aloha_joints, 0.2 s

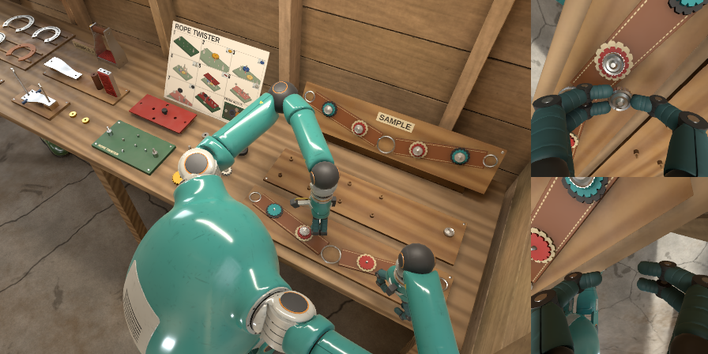R joints 89 97 -47 132 -74 92 -31, 377 -288 914, 0 0 -100, 3 -100 0, 41, tips 0 -30 130, 12 29 131, -12 29 131. L joints 125 45 -75 123 -76 86 167, 339 6 908, -2 0 -100, 49 87 -1, 21, tips 0 21 129, 12 -16 131, -12 -18 132. Torso joints 374. Base. Camera -69 -469 1949, 28 54 -80, 87 -49 -3
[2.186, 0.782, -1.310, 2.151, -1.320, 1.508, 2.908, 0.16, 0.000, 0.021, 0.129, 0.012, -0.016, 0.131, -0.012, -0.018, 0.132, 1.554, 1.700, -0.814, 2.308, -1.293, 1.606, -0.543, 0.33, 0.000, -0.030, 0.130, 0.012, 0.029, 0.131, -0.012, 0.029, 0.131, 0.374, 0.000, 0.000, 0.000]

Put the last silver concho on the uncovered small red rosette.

[2.187, 0.780, -1.310, 2.151, -1.320, 1.508, 2.910, 0.05, 0.000, 0.006, 0.122, 0.012, -0.004, 0.125, -0.012, -0.003, 0.123, 1.553, 1.703, -0.814, 2.310, -1.293, 1.604, -0.544, 0.33, 0.000, -0.030, 0.130, 0.012, 0.029, 0.131, -0.012, 0.029, 0.131, 0.374, -0.013, 0.019, 0.103]
